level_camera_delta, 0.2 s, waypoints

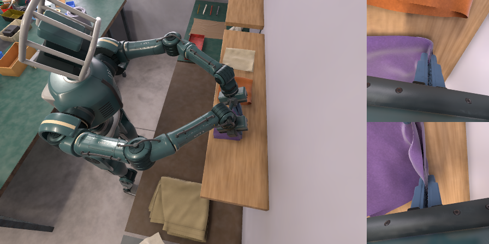R 237 751 414, 50 86 13, 86 -48 -14, 3. L 252 749 517, 44 86 -24, 86 -48 -14, 3. Base. Camera 1929, 0 85 53, 100 0 0

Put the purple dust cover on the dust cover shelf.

R510501498499500499501 L511502498500500499501
